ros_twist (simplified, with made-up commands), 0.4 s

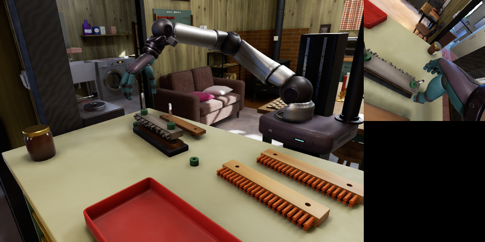R 571 -281 1104, 0 0 -100, 100 0 0, 81, tips 15 -1 125, 21 94 126, 4 95 126, -12 95 121, -27 95 106. Base. Camera 916 449 1294, -54 -77 -35, -81 59 -4

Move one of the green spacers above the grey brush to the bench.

twist: {linear: {x: -0.002, y: 0.001, z: -0.107}, angular: {x: 0.00, y: 0.00, z: 0.00}}
gripper: {position: 0.081}
thumb: {thumb_x: 0.000, thumb_y: 0.000, thumb_z: 0.000}
index: {index_x: 0.000, index_y: 0.000, index_z: 0.000}
middle: {middle_x: 0.000, middle_y: 0.000, middle_z: 0.000}
ring: {ring_x: 0.000, ring_y: 0.000, ring_z: 0.000}
little: {little_x: 0.000, little_y: 0.000, little_z: 0.000}
cmd_vel: {linear: {x: 0.000, y: 0.000}, angular: {z: 0.000}}
